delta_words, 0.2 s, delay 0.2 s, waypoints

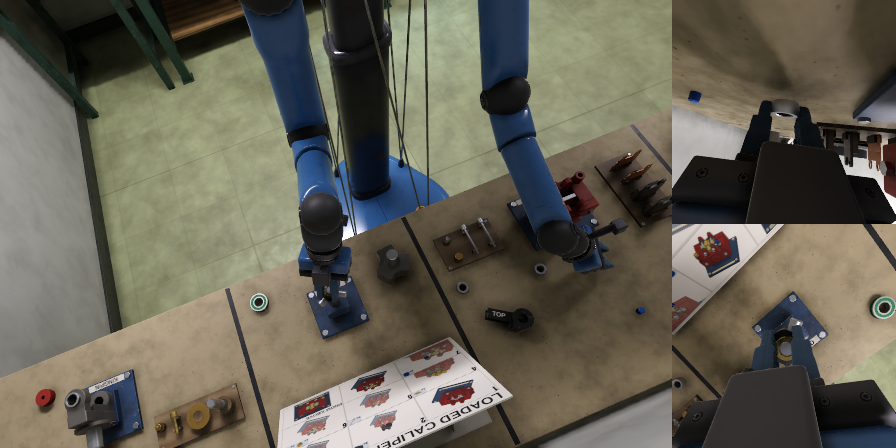R -116 898 245, -6 92 -38, -99 0 16, 19. L 508 1040 346, 69 72 3, -4 0 100, 29. Base. Camera 1071, -10 91 40, 99 11 0

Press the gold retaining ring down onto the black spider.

R right 11 up 26 away 20 tipaway 2 cw 4 tipright 8 open 26 L left 53 up 35 near 11 tipnear 1 cw 3 tipleft 13 close 28 B500500500
